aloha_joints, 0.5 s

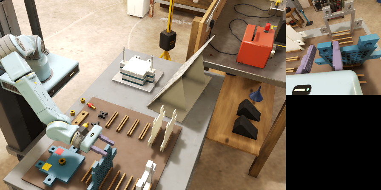R joints 57 56 28 91 113 43 3, 689 -362 148, 98 0 -21, 0 -100 1, 42. Torso joints 540. Base. Camera 1027 -869 962, -28 69 -66, 91 40 4
[0.990, 0.969, 0.489, 1.583, 1.968, 0.751, 0.052, 0.58, 0.540, 0.000, 0.000, 0.000]

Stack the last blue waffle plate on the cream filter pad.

[0.982, 0.986, 0.484, 1.570, 1.972, 0.755, 0.044, 0.02, 0.540, 0.000, 0.000, 0.000]
